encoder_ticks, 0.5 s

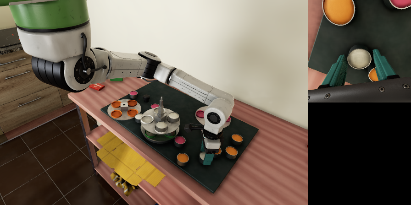R joints -18 69 102 95 -68 -81 -33, 690 -249 42, 0 0 -100, 75 67 0, 56. Torso joints 521. Base. Camera 165 -450 684, 58 55 -59, 70 -71 2
1838,2838,3210,3135,1276,1130,1674,56,521,0,0,2048

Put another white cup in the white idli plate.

1839,2830,3215,3126,1283,1137,1679,40,521,0,0,2048
